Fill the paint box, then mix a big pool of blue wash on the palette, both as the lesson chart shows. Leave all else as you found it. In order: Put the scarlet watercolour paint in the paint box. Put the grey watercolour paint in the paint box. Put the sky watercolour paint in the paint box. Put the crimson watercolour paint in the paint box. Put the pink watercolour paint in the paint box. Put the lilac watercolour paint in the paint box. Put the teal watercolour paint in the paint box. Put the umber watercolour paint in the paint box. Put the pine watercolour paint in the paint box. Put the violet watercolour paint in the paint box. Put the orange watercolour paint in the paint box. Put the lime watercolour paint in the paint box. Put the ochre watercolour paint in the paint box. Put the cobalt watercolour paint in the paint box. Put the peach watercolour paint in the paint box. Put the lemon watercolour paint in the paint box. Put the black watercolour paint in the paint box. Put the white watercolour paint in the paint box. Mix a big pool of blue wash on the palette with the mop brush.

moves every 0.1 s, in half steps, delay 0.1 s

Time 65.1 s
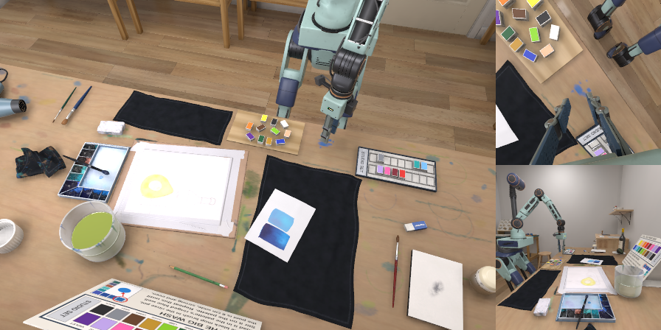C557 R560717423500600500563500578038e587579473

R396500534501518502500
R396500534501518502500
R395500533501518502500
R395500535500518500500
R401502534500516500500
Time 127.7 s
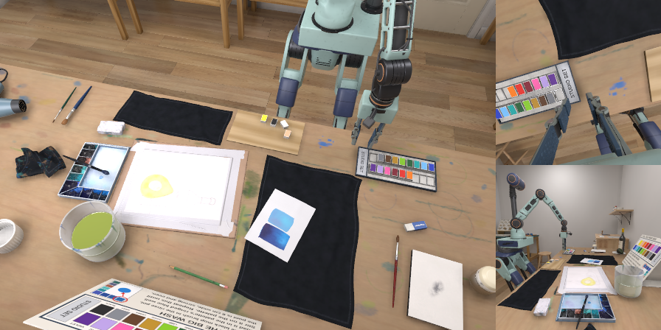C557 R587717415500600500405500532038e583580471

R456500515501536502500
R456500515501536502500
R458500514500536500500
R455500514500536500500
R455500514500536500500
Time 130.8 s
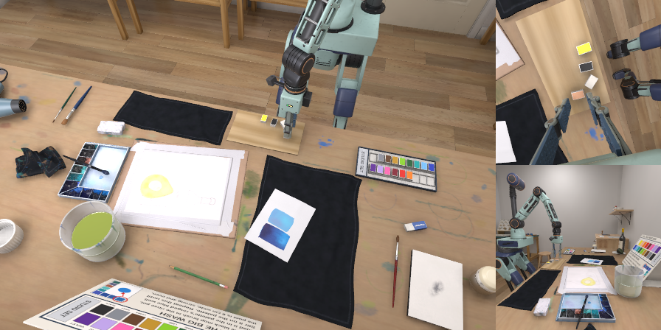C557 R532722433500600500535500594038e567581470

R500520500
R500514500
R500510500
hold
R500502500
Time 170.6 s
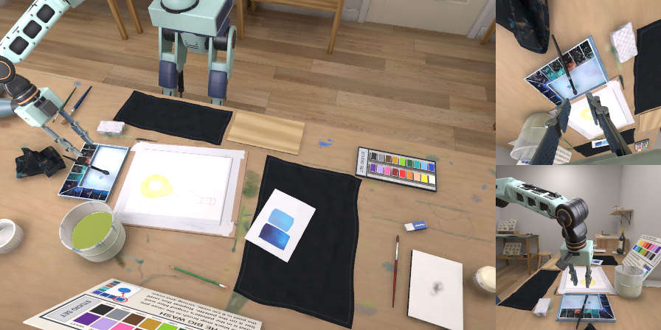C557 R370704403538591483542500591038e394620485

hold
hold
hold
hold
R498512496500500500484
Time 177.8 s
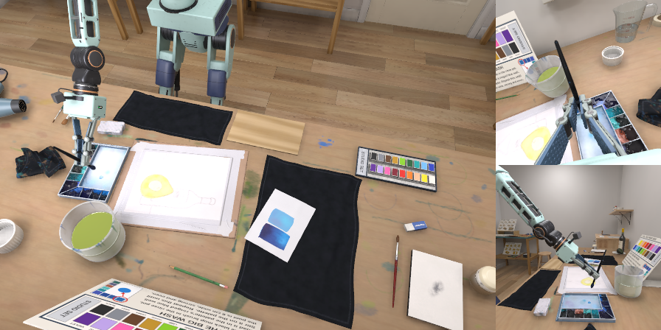C557 R378700388486565425403504522008e396592501

R505500502496492506500
hold
hold
R498500501500500500500
hold
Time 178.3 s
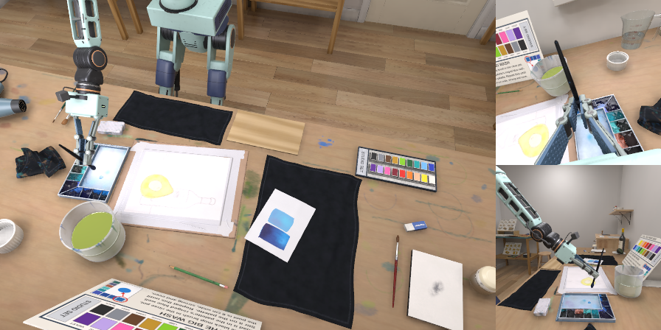C557 R379700388487562423401500516008e393593502

R500500500
R504496494
R504488482
R507476465
R514460444
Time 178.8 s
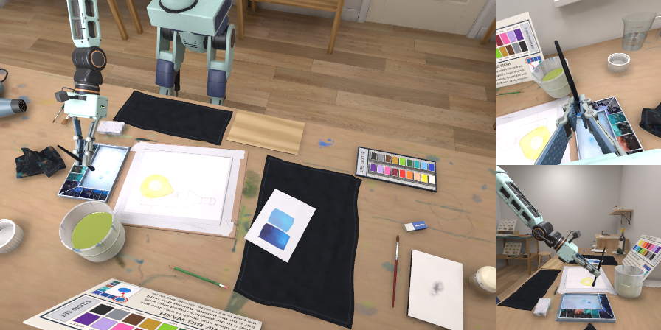C557 R379698385487562423401500516008e394593502

R520450429
R520446425
R520448420498500501500
R520452416
R522464410
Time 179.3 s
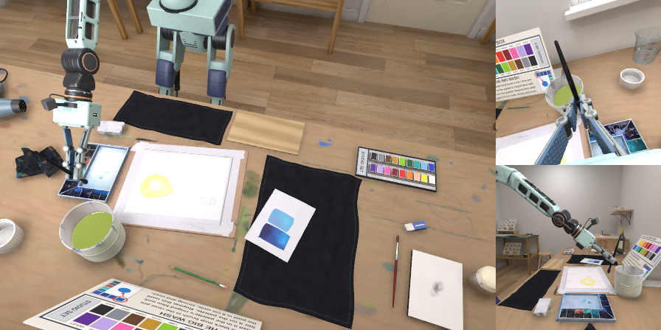C557 R384686368488562423401500516008e406594494

R523478408
R523498408
R520520411
R515548432
R508578462
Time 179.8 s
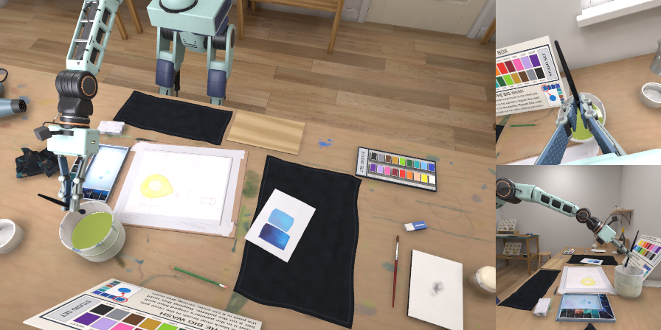C557 R391683341488562423401500516008e417614479

R500594487
R496594497
R496580502
R498554501
R499530503
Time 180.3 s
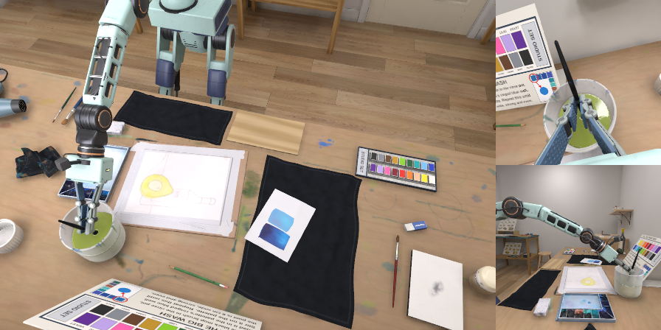C557 R392706338487561422401500516008e417632473

hold
hold
hold
hold
hold
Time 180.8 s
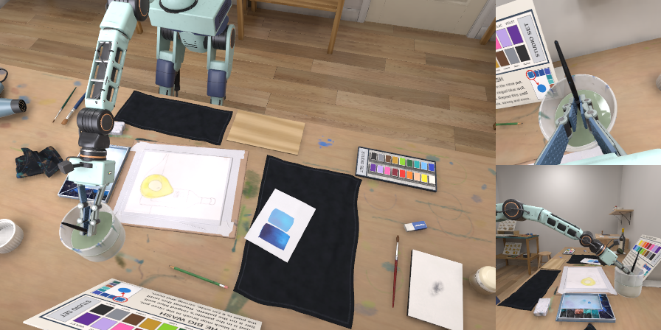C557 R392708338487561422401500516008e417634473

R500494500
R500480500
R500454500
R500426500
R502408504
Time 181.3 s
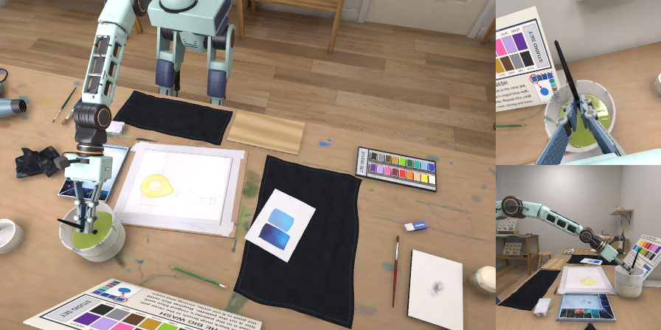C557 R392701338487561422401500516008e417631474

R500404509
R494418528
R485446559
R482472583
R482492597
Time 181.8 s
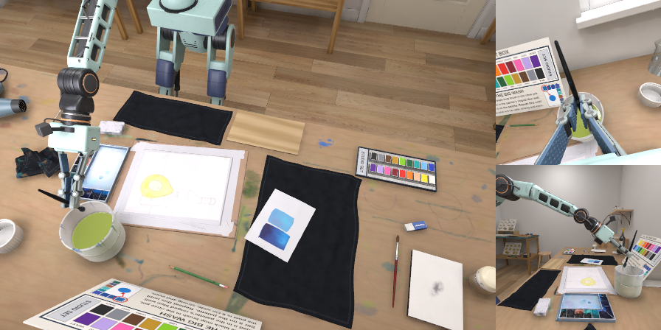C557 R390681347487561422401500516008e417610481

R483518591
R483542582
R486566565
R489586546
R493594530
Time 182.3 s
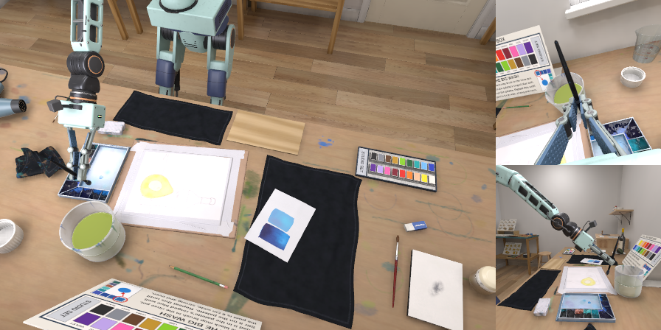C557 R385691370487561422401500516008e406595494

R495592521
R497574513
R499552507
R499528503
R498512501
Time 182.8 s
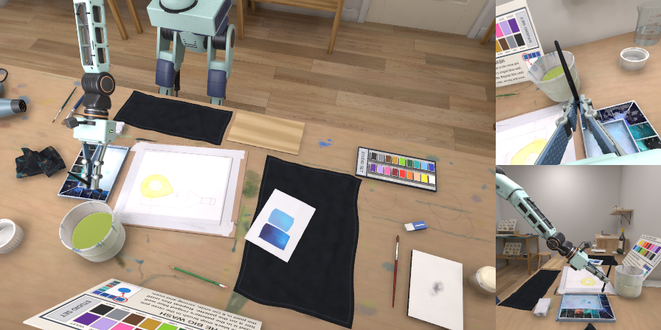C557 R384710374487561422401500516008e399604490

hold
hold
hold
R502510499
R502520499e491516496
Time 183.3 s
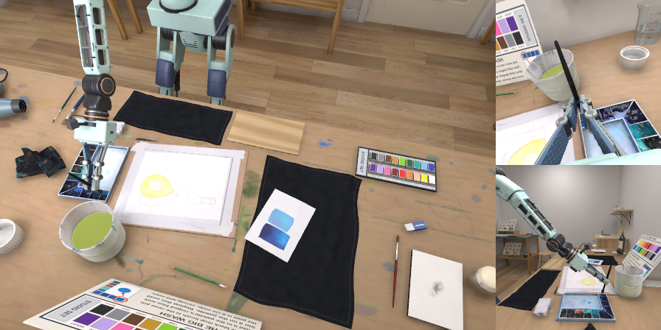C557 R384711374487562422401500516008e398605489

R499522494
R495518487
R500512482
R501508484
R499500498
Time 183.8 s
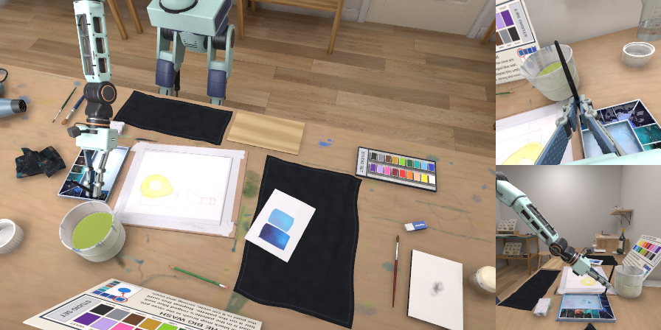C557 R384716370488562422401500516008e397610487

R500498513
R503498519
R502500517
R502500504
R498500487
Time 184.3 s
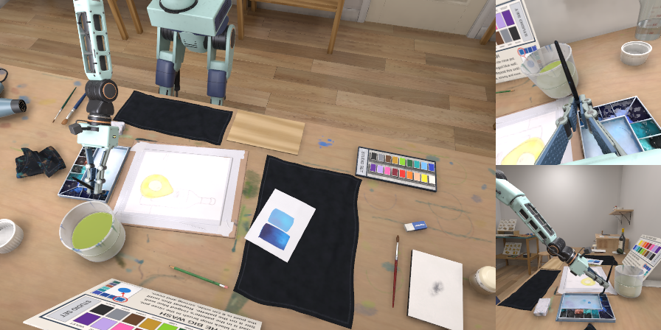C557 R384716374487561422401500516008e397609488

R498500479
R498500483
R499500498
R502500513
R503500519
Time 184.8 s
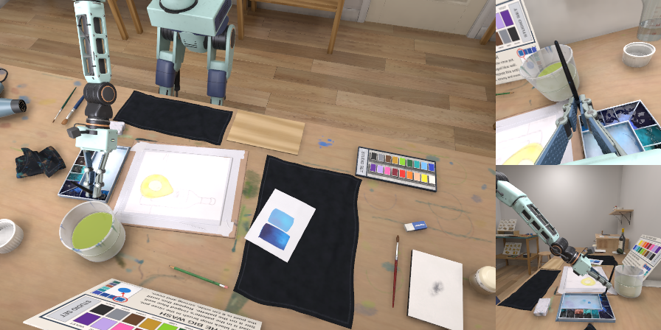C557 R384716371487562422401500516008e398611487

R502500517
R499500503
R498500487
R499500480
R498500483
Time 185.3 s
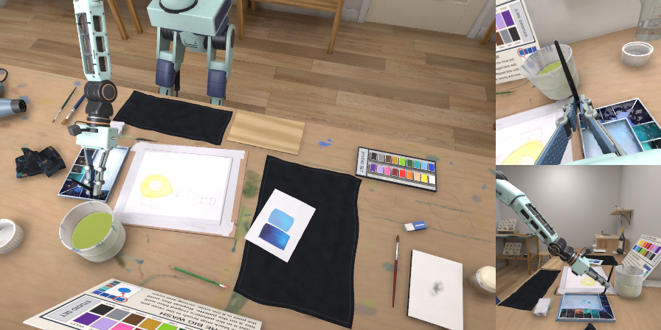C557 R384716372488562422401500516008e397610488

R499500498
R502500513
R503500519
R503498519
R501488511
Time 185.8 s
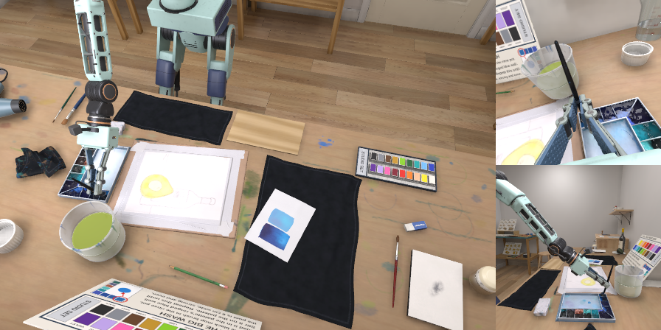C557 R384716373487561422401500516008e397609488

R499478503
R497478508
R495484521
R486494530
R475506539
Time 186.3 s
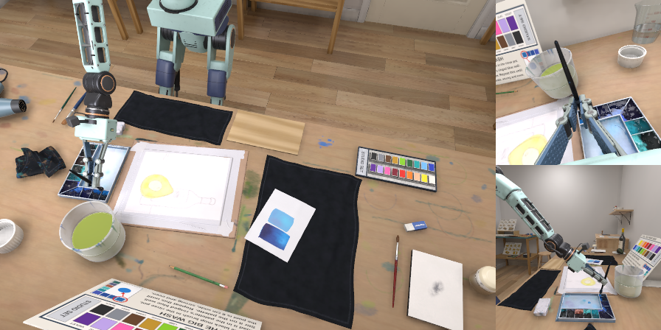C557 R383711377487562422401500516008e397605491

R474518551
R481526559
R485524546
R488518526
R485510510
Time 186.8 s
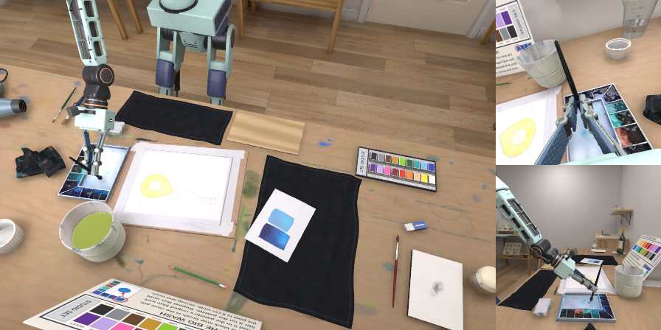C557 R378716390487561422401500516008e387603497

R480502501
R487500491
R492500484
R503500483
R513500487
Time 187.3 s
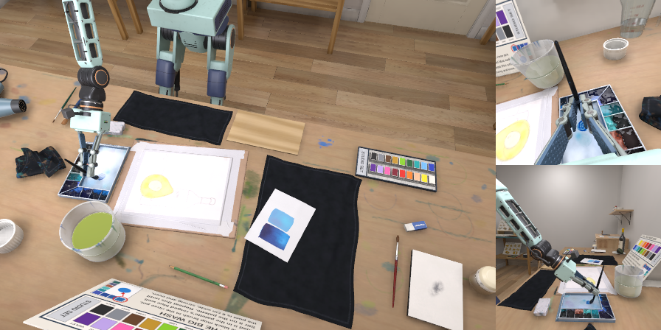C557 R374717388487562422401500516008e385605498

R521500496
R519500506
R511500517
R501500520
R488500515
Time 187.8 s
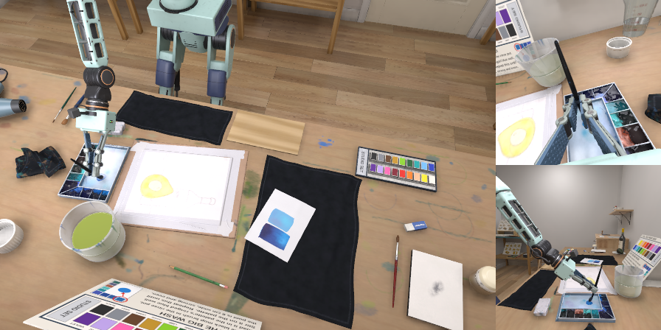C557 R378717389487562422401500516008e388604496

R478500509
R478500496
R485500483
R497500477
R512500478
